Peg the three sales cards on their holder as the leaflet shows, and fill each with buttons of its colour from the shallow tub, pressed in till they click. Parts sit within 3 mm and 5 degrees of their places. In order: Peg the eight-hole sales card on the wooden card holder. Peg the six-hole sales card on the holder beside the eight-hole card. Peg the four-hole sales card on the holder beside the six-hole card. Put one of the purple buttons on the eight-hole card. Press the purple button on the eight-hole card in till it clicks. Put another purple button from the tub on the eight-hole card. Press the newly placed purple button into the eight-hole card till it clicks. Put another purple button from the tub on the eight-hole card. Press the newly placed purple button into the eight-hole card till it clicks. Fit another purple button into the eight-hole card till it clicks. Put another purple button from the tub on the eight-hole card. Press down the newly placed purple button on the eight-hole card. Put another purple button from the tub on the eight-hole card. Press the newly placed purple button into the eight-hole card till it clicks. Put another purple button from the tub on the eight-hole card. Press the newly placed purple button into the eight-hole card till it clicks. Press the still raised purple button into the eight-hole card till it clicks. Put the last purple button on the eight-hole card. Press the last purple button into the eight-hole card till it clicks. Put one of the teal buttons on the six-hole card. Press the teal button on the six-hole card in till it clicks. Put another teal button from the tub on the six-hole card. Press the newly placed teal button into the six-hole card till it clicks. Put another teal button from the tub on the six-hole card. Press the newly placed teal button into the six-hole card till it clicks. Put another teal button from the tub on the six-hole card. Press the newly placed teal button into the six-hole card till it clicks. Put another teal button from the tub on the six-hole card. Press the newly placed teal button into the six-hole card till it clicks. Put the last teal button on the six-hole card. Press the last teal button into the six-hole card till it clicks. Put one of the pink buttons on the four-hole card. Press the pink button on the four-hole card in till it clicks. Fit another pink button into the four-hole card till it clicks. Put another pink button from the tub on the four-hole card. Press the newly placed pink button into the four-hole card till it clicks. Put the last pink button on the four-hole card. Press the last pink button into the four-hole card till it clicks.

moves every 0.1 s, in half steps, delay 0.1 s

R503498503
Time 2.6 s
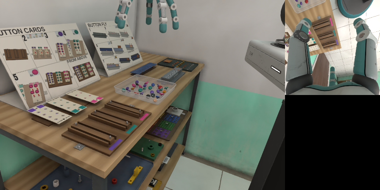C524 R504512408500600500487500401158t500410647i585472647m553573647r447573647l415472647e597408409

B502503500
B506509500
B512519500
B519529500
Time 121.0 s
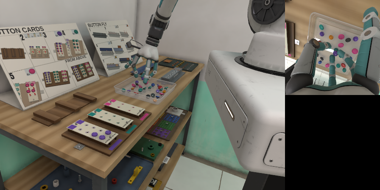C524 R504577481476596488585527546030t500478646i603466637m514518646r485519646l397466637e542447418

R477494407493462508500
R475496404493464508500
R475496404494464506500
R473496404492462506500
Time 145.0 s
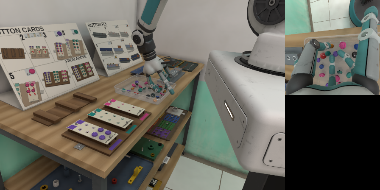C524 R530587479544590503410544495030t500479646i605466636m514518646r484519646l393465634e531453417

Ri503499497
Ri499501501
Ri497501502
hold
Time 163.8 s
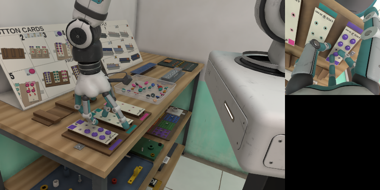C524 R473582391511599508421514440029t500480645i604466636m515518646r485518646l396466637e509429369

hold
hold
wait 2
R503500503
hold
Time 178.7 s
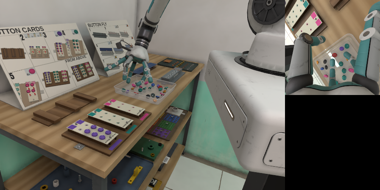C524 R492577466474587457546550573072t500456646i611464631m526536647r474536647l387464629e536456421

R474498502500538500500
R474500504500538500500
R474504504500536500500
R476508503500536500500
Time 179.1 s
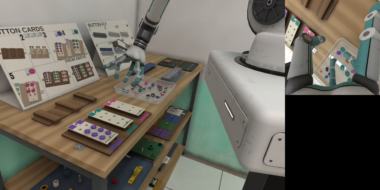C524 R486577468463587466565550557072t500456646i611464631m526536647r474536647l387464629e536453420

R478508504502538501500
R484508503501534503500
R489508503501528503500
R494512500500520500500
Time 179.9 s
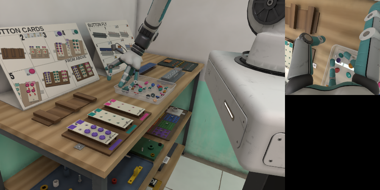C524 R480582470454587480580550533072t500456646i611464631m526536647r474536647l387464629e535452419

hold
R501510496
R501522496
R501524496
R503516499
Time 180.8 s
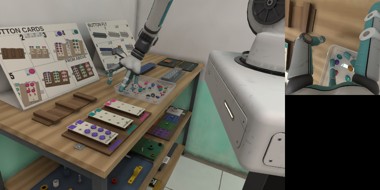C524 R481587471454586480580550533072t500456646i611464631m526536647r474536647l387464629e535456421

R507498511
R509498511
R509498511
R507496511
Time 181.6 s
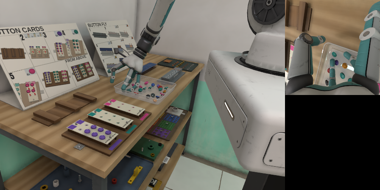C524 R482586474454587480580550533072t500456646i611464631m526536647r474535647l387464629e536457422

R501470498
hold
hold
hold
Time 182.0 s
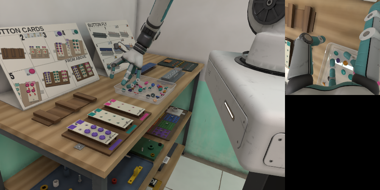C524 R482581474454587481580550533072t500456646i611464631m526536647r474535647l387464629e537454420

R506494495500492500500
R510492495500484500500t500501500i502499498m499499500r501499500
R516492497499474502500t500505500m497496500r503496500
R518494495499468502500t500508500m495493500r505493500
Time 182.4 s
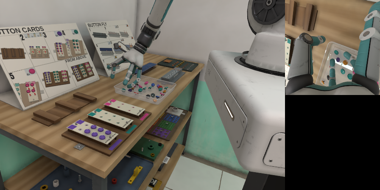C524 R483581474455587478578550538072t500456646i611464631m526536647r474535647l387464629e537454420

R521496494499464502500t500510500m494491500r506492500
R521498492499464502500t500507498i501500499m496494498r504494498l502500502
R521500492499464502500t500500501i502499498m500499500r501500500l500499500
R521502494499466502500t500501500m499499500r501499500
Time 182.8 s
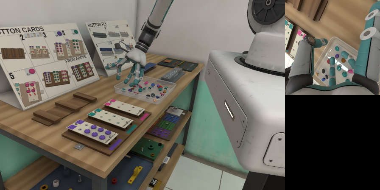C524 R487580473461586467565551556053t500466646i611464631m520528646r479528646l387464629e538458423

R518504495497470501500t500506499i501500499m497496499r503496499l501500500
R514504496498474499500t500518492i498501502m490487494r510486494l503502503
R510506495500480500500t500501500i500500499m499499500r501499500l499500500
R506506495500488500500t500504499i499500500m497497499r502497499l501501501
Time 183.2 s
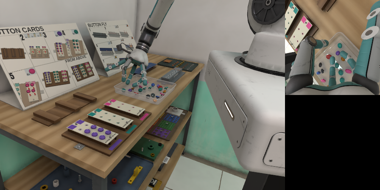C524 R491582472470585457549553569034t500476642i611464631m515521643r485521644l389464631e537463425

R503502497500494500500t500490505i501499499m504506504r495506504l498499498
Ri502499498m503504502r497504502
Ri503499498
Ri503499497
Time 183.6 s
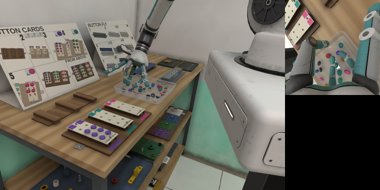C524 R492582471471585456546553571044t500470646i610464632m517524646r482524646l390464632e537464425

R501500498i502500498
R500512494
R497524491
R496522492500498500500i503499497
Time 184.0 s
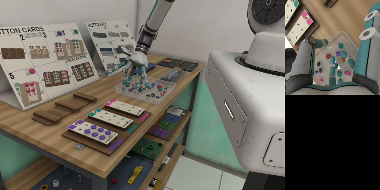C524 R491584471471585456546553571049t500467647i611464631m519526646r481526646l389464630e536465425

R499514497t500503500i502499498m499499500r501499500
R503508499t500503499l499500499
R506504502t500504498i500499500m499498499r502498499l501500501
R505502504t500503500i502499498m499498500r501498500l499500499
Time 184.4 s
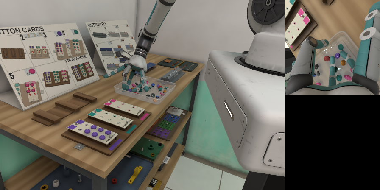C524 R491588470472585455546553571046t500470646i611464631m518525646r482525646l389464631e536468426

R503502503t500505500m497496500r503496500
R504502501t500508501m495493501r505493501
R504502499t500510500i501500499m494491500r506491500
Rt500504500m497496500r503496500
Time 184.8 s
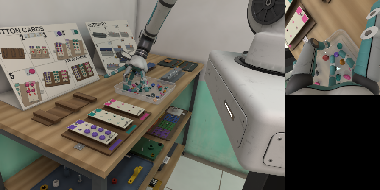C524 R492589471472585456546553572034t500477646i612463629m516521647r485521647l390464632e536469426

Rt500502500m498499499r502499499
Rt500501499i499501501m497499498r503499498l499500499
Rt500501499i496501503l501500500
Ri495502504l501500501
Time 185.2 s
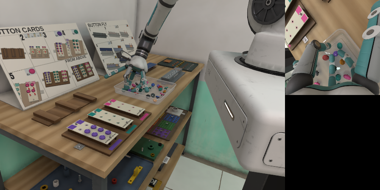C524 R492589471472585456546553572028t500481646i612464630m515518647r485518647l390464632e536469426

Ri494502505l501500500
Rl499500499
Ri496501503
R503498499l503501503
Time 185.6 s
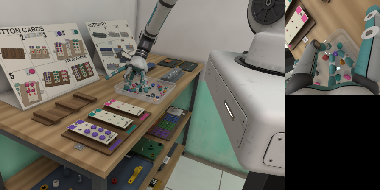C524 R492589471472585456546553572027t500481645i606466635m515517646r485517646l392465634e536469426

hold
Ri499500501l503501502
Rl499500499
hold
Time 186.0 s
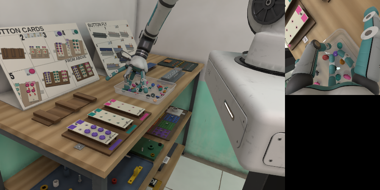C524 R492589471472585456546553572027t500481645i604466636m515517646r485517646l397466637e536469427

R501496498
R501494498
R501490498
R501486498
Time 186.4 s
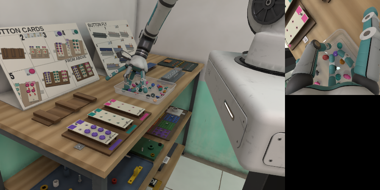C524 R492588471472585456546553572027t500481645i604466637m515517646r485517646l396466637e536469426

R501476498
R503470499
R503478499
hold
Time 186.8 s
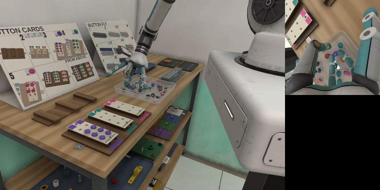C524 R492584472472585456546553572027t500481645i604466637m515517646r485517646l396466637e536465425

hold
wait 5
R498476487499500502500
R492456470497496501500
R481454442497484503500
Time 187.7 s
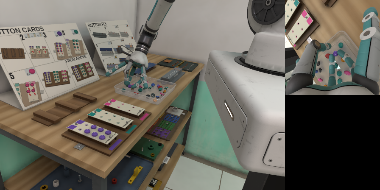C524 R491582471471585455546553571027t500481645i604466637m515517646r485517646l396466637e537464425

R472468414495474503500
R466480399492472504500
R465488397491472503500
R465494397491472503500
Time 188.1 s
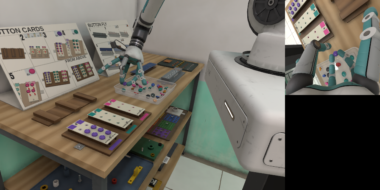C524 R485575452478582447531557576027t500481645i604466637m515517646r485517646l396466637e530453417

R466498395491470501500
R464498394491470501500
R464498394491472501500
R463498396491472501500
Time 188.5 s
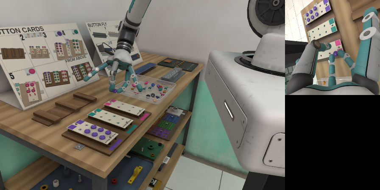C524 R479575432488579440516562577027t500481645i604466637m515517646r485517646l396466637e524450412

R463498396491472501500
R463498396491472501500
R464498394491472501500
R464500394490472499500
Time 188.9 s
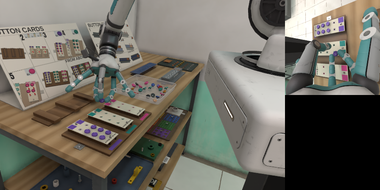C524 R471575410501575434499566575027t500481645i604466637m515517646r485517646l396466637e514449403

R464504399490472499500
R469512413492476500500
R476518430494480500500
R485524453
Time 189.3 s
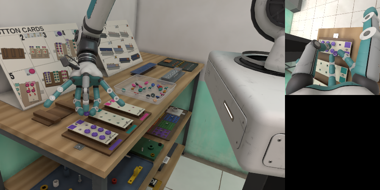C524 R464576389515571431485571569027t500481645i604466637m515517646r485517646l396466637e504451394

R493524475
R499514491
R501504498500500500500
R502498501
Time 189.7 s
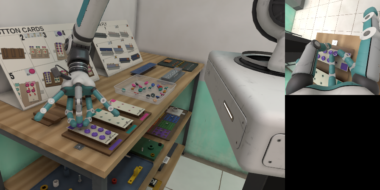C524 R461581382518570431482572567027t500481645i604466637m515517646r485517646l396466637e499455392

hold
hold
hold
R502498501
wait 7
R502506501
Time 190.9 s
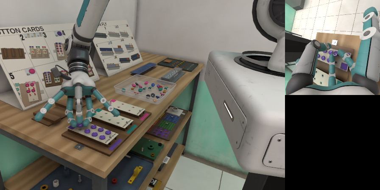C524 R461580383519570431482572567027t500481645i604466637m515517646r485517646l396466637e500455392

R502514501
R502514501
R502510501
hold
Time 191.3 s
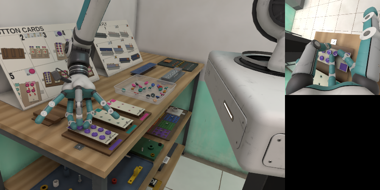C524 R461583383519569431482572567027t500481645i604466637m515517646r485517646l396466637e499457393

hold
Rt500499500i502500498m498501500r502501500
Rt500496501i506498495m499502500r501502500
Rt500494501i509497493m500503500r500504500l491497492
Rm500504501
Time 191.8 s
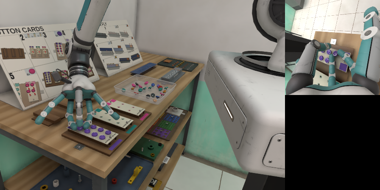C524 R461583383519570431482572567028t500479646i606465634m515517646r485517646l396466637e499457393

Rr500504501
Rt500498500m500505501r500505501l494498495
R503498499t500495500m502509501r498509501
R504496495t500498500m501507501r499507501l498499498
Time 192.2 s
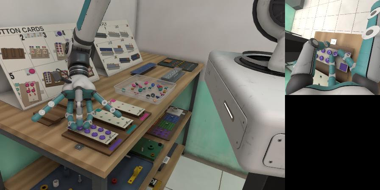C524 R461583383519570431482572567032t500475646i612463629m515518646r485518646l389464631e499457393

R504492493t500496500m503510501r497510501
R504492493t500494500m505512501r494512501
R502494494t500493500m507512501r493512501
Rm507511501r493511501
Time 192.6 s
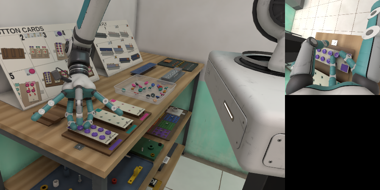C524 R462582382519570431482572567047t500468646i612463629m517526646r483527646l387463629e499455392

R502500501m506509501r493509501
Rr494508502
R502500501m505507501
R503488499m504507502
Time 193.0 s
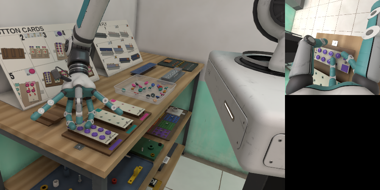C524 R462581381519570431482572567056t500465646i612463629m520530645r479530645l387463629e499455392

R503476497m504506502r496506502
R503476497m501500501r499501501
R503484499502500501500m497494500r502495500
R497494495513500504500r504493499
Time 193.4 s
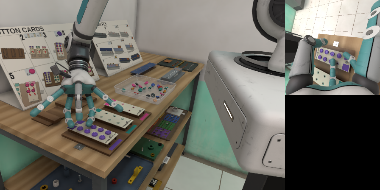C524 R462578381519570431482572567065t500465646i612463629m524536647r476535647l387463629e500452391

R491500489525500508500m497495499
R488500486531500508500
R488502486533500508500m499498500
R489504488535500509500
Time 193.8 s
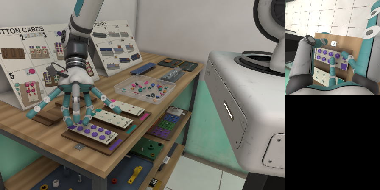C524 R460578380516580442479560577056t500465646i612463629m521529646r479529647l387463629e502445385

R491504489532500510500
R494500494521500507500
R499498497
hold
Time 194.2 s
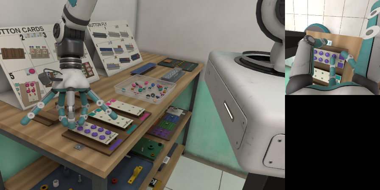C524 R458579378510591460476541588054t500465646i612463629m520528647r479529646l387463629e503438377

hold
R502504501
R502508501
R502508501
